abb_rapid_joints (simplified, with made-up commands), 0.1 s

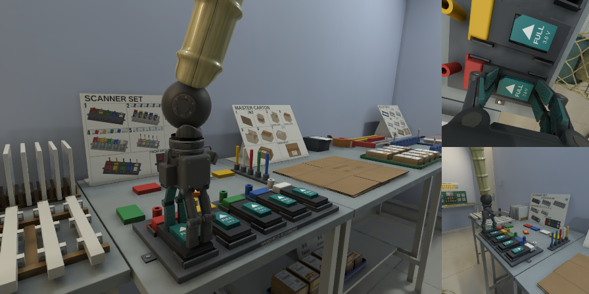R joints 138 -16 25 119 -19 -18 143, 559 57 51, 0 0 -100, -99 11 0, 74. Torso joints 635. Base. Camera 187 332 297, 71 -68 -19, -69 -72 2
MoveAbsJ [138.1,-15.9,24.9,119.1,-19.0,-17.8,143.4], v10, fine, tool0;
g_MoveTo 74.2;
Set_torso [634.6];
Set_base [0.0,0.0,0.0];

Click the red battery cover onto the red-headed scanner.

MoveAbsJ [138.8,-15.3,25.1,119.1,-18.8,-18.7,143.1], v30, fine, tool0;
